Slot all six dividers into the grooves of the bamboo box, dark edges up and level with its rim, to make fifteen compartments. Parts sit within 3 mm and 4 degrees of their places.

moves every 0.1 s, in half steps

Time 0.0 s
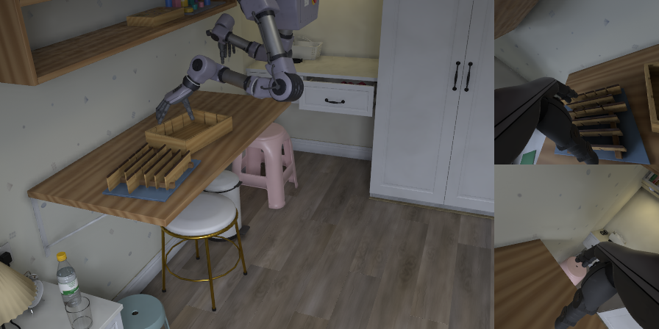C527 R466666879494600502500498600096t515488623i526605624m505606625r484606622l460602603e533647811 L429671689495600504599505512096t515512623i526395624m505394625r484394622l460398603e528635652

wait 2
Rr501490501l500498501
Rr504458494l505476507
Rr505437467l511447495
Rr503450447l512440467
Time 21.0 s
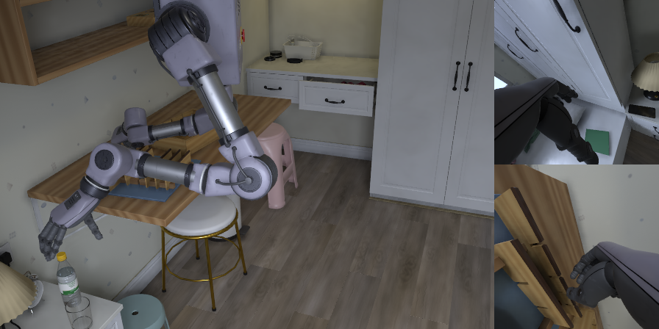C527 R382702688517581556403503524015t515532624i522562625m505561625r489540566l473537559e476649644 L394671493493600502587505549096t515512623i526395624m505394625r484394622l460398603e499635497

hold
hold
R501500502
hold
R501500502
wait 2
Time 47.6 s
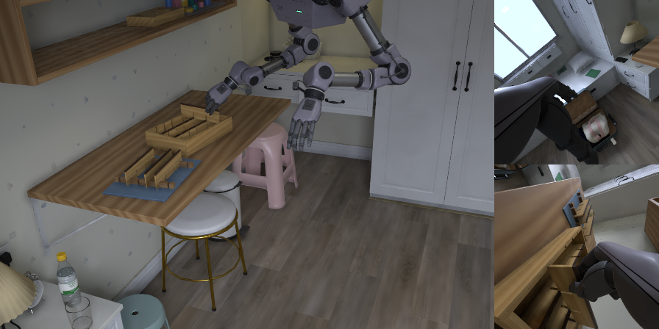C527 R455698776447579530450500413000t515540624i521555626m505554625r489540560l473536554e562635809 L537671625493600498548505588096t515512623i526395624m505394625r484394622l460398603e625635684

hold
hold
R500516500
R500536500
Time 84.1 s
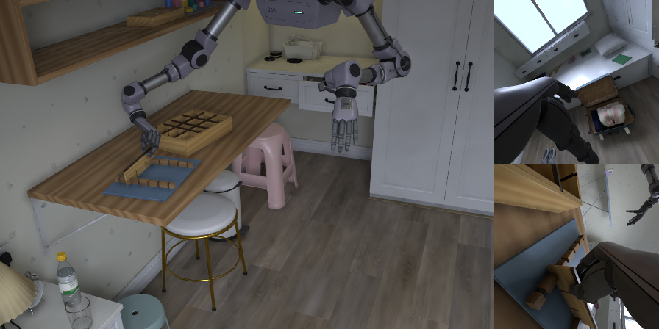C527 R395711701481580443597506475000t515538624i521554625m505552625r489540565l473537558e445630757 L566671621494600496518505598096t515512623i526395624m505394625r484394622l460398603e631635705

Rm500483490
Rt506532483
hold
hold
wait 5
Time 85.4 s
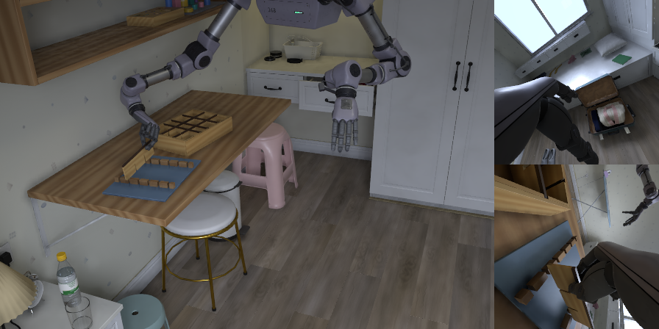C527 R395701701481580443597506475000t516539624i521554625m505551625r489540563l473536554e447633766 L566671621494600496518505598096t515512623i526395624m505394625r484394622l460398603e631635705

R500418500
R500434500
R502464499
hold
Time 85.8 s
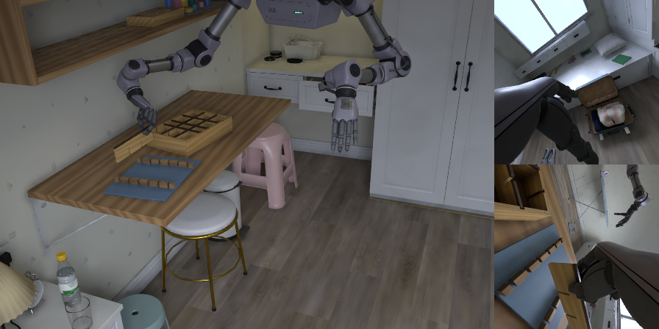C527 R395688701481580443597506475000t516540624i521555625m505551625r489540563l473536554e447633773 L566671621494600496518505598096t515512623i526395624m505394625r484394622l460398603e631635705

hold
hold
R504500505500506500500
R512500511500516500500
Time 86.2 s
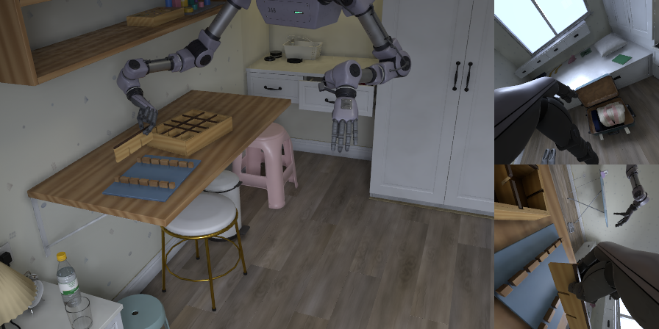C527 R396688701480580443596506474000t516540624i521555625m505551625r489540563l473536554e448633774 L566671621494600496518505598096t515512623i526395624m505394625r484394622l460398603e631635705

R521502520500524500500
R525500526500530500500
R528500527501534502500
R528500527499536503500
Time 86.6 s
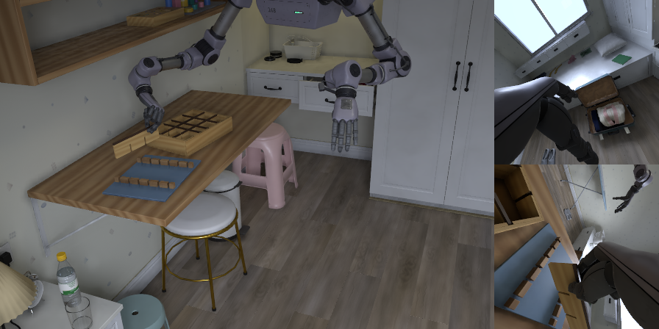C527 R400688706468580449589506454000t516540624i521555625m505551625r489540563l473536554e455635789 L566671621494600496518505598096t515512623i526395624m505394625r484394622l460398603e631635705

R529500526498536501500
R528500527498536501500
R527500525498536501500
R527500525498536501500
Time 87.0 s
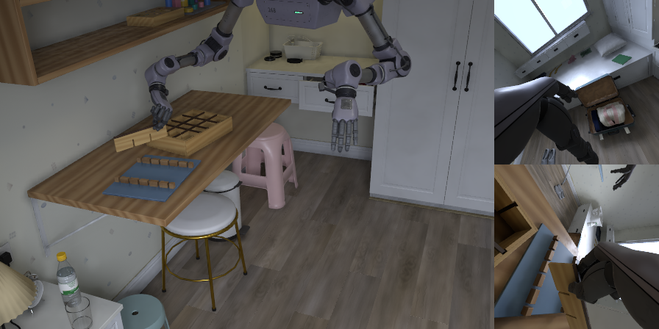C527 R406688713455580459573506432000t516540624i521555625m505551625r489540563l473536554e464634803 L566671621494600496518505598096t515512623i526395624m505394625r484394622l460398603e631635705

R528500527501536502500
R527500525501534502500
R529500524499536503500
R527500525498536501500
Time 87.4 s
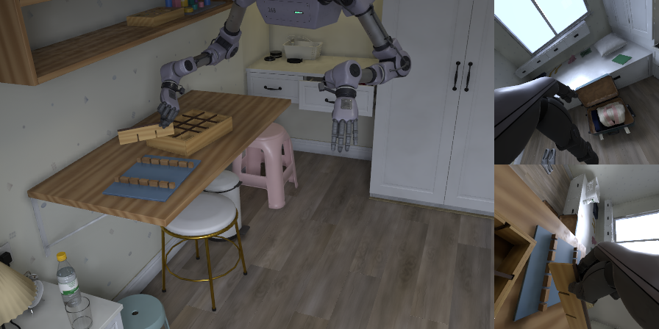C527 R411688719445579473552507415000t516540624i521555625m505551625r489540563l473536554e476635811 L566671621494600496518505598096t515512623i526395624m505394625r484394622l460398603e631635705

R527500525500536500500
R525500526501536502500
R527502525501536502500
R526500523501536502500
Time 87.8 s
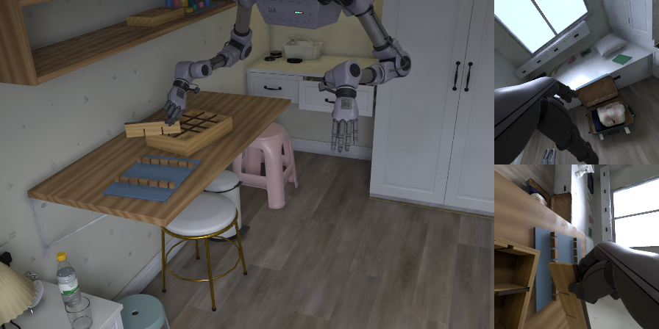C527 R417688725440579488527506404000t516540624i521555625m505551625r489540563l473536554e491637813 L566671621494600496518505598096t515512623i526395624m505394625r484394622l460398603e631635705

R524500524501536502500
R525500526501536502500
R525500526501536502500
R525500526501536502500
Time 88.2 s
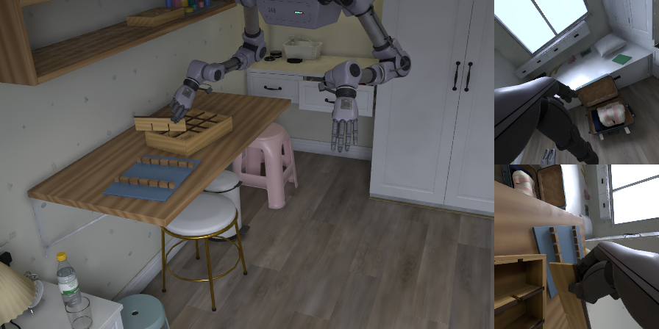C527 R422688731439579505500507400000t516540624i521555625m505551625r489540563l473536554e506640809 L566671621494600496518505598096t515512623i526395624m505394625r484394622l460398603e631635705

R524500524501534502500
R524502524501534502500
R522508522501534502500
R519516521501530502500
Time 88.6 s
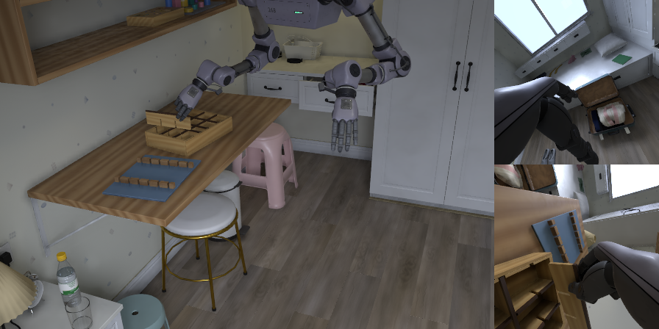C527 R428688737442579520475506403000t516540624i521555625m505551625r489540563l473536554e520640803 L566671621494600496518505598096t515512623i526395624m505394625r484394622l460398603e631635705

R514526517501522502500
R509532510500514500500
R503522503
hold
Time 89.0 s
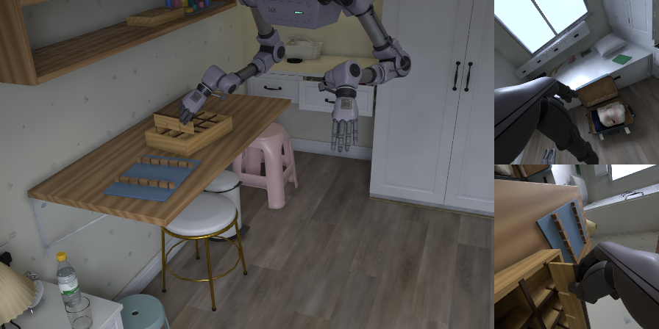C527 R430694739444579527464506407000t516540624i521555625m505551625r489540563l473536554e524640800 L566671621494600496518505598096t515512623i526395624m505394625r484394622l460398603e631635705

R500500500503500501500
hold
hold
R501504502
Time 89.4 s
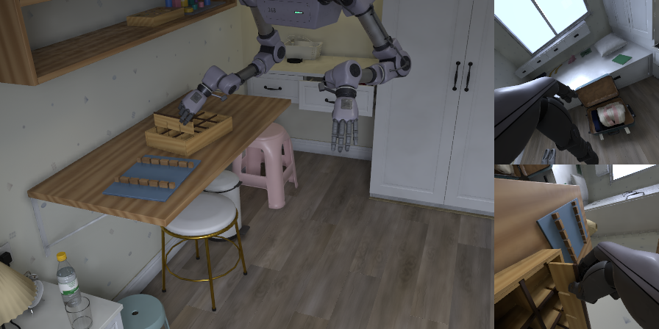C527 R430694739444578528464507407000t516540624i521555625m505551625r489540563l473536554e525640800 L566671621494600496518505598096t515512623i526395624m505394625r484394622l460398603e631635705

R501506502500498500500
R503504501
R500504500
R500512500
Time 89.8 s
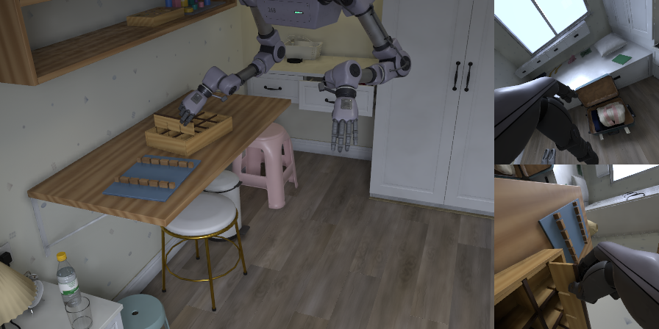C527 R430695740444578527464507407000t516540624i521555625m505551625r489540563l473536554e525640800 L566671621494600496518505598096t515512623i526395624m505394625r484394622l460398603e631635705

R500518500
R500514500
hold
hold
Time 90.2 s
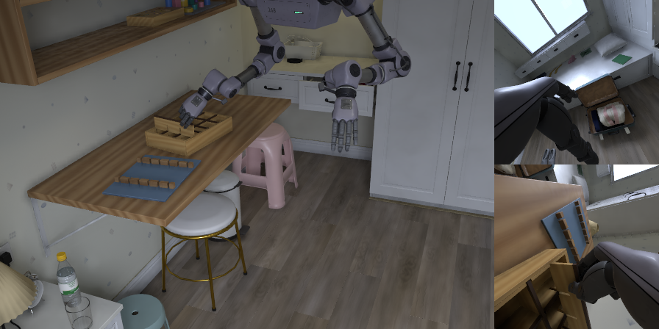C527 R430698740444578527464507407000t516540624i521555625m505551625r489540563l473536554e524640800 L566671621494600496518505598096t515512623i526395624m505394625r484394622l460398603e631635705

hold
R500516500
R500534500
R498546501
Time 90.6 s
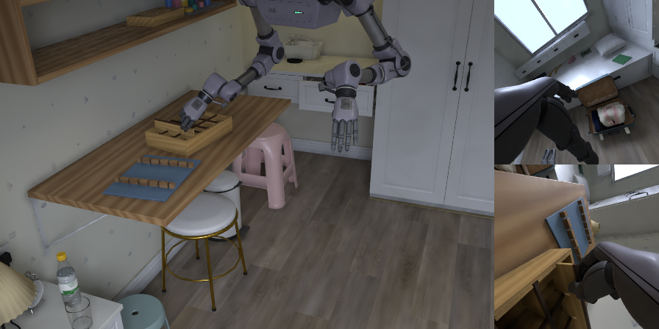C527 R430702740444578527464507407000t516540624i521555625m505551625r489540563l473536554e523641799 L566671621494600496518505598096t515512623i526395624m505394625r484394622l460398603e631635705

R500548500
R500544500498500501500
R500538500
R500522500
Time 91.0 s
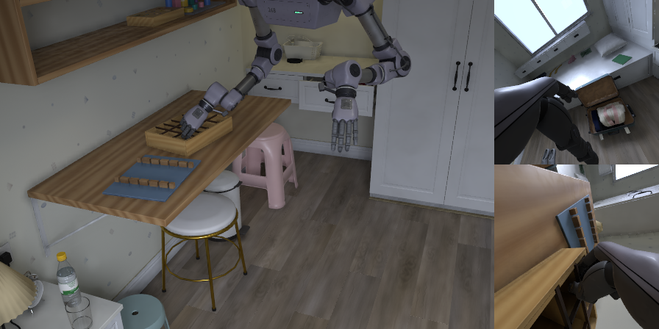C527 R430712740444578527464506407000t516540624i521555625m505551625r489540563l473536554e521642798 L566671621494600496518505598096t515512623i526395624m505394625r484394622l460398603e631635705

R500508500
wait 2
R500500500t502517493i499491496m500491495
Rt501500500i500499500m500499500
R498500501500500500500t500499500i500501500m500501500
hold
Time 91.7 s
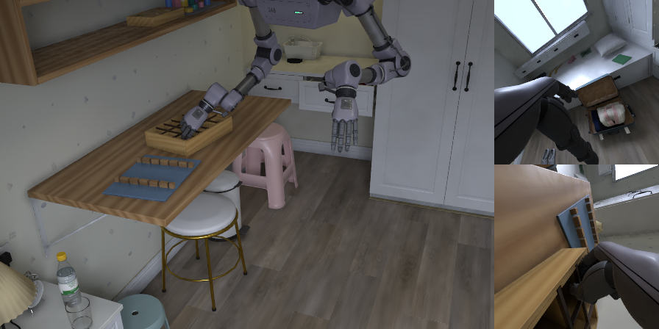C527 R430712740444578526464506407002t516537624i521556626m505552626r489540563l473536554e520642798 L566671621494600496518505598096t515512623i526395624m505394625r484394622l460398603e631635705

Rt500500499i500501499m500501499
R500498500i500501500m500501500
R502478499t500496500i500505500m500505500
R502456499t499491500i501509500m500510500r500500502l500500503
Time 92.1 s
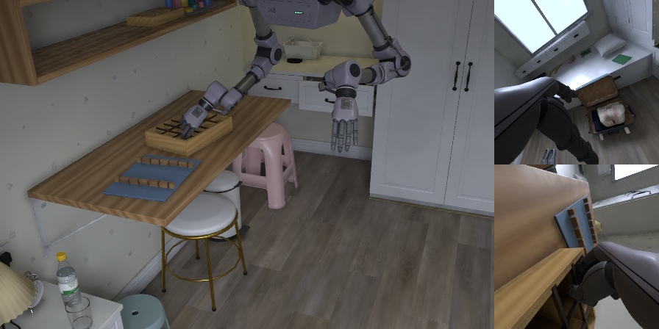C527 R430708740444578526464506407008t516535624i522559625m505556625r489540563l473536554e521642799 L566671621494600496518505598096t515512623i526395624m505394625r484394622l460398603e631635705

R500432500t499491501m500511500l500501504
R498414501t499495501m500507500r500500502l500501504
R500406500i500501500
R500408500r500500501
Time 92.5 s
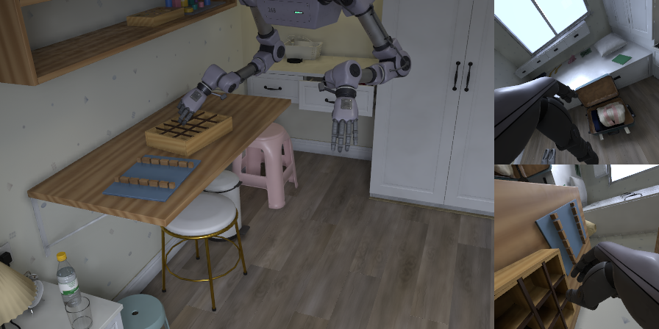C527 R430693740444578526464506407023t515528625i522566625m505565625r489540565l473537559e524640801 L566671621494600496518505598096t515512623i526395624m505394625r484394622l460398603e631635705

R500424500l500500501
R500446500
R500474500
R500492500
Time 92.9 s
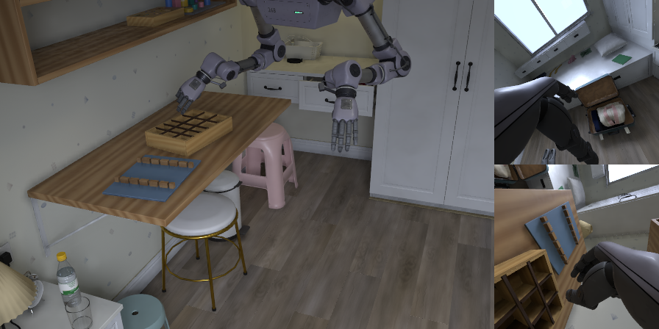C527 R430680740444578526464506407022t515528625i522565625m505565625r489540566l473537559e525639802 L566671621494600496518505598096t515512623i526395624m505394625r484394622l460398603e631635705

hold
hold
hold
hold
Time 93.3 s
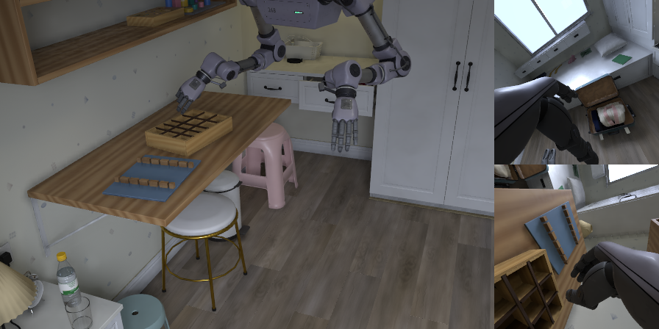C527 R430680740444578527464506407022t515528625i522565625m505565625r489540566l473537559e525639802 L566671621494600496518505598096t515512623i526395624m505394625r484394622l460398603e631635705

hold
hold
hold
hold
